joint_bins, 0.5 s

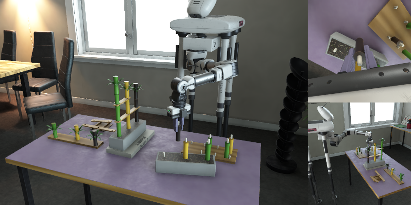R joints -53 99 96 86 80 85 88, 803 106 176, -1 0 -100, -87 50 0, 23. Torso joints 682. Base. Camera 1925 545 761, -83 -43 -35, -45 89 -1

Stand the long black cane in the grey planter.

188 124 130 27 126 143 168 1 128 128 128 128
